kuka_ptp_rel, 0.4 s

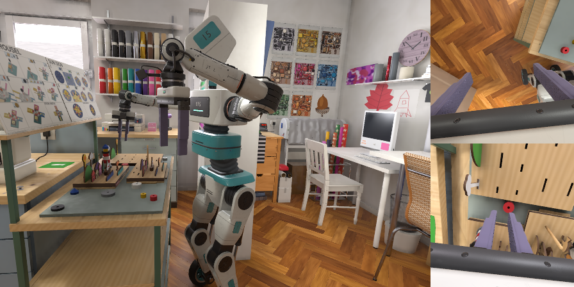R joints 92 79 -83 105 -91 95 -40, 426 -433 184, 8 -3 -100, -91 40 -9, 24. L joints 107 65 -85 87 97 -111 24, 456 420 289, 0 0 -100, 0 -100 0, 128. Torso joints 388. Base. Camera 712 1050 416, -53 -83 -17, -85 53 4

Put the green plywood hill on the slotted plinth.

R: PTP_REL {A1 -3.59, A2 1.73, A3 -0.12, A4 -14.05, A5 -1.62, A6 -4.31, A7 -15.68}
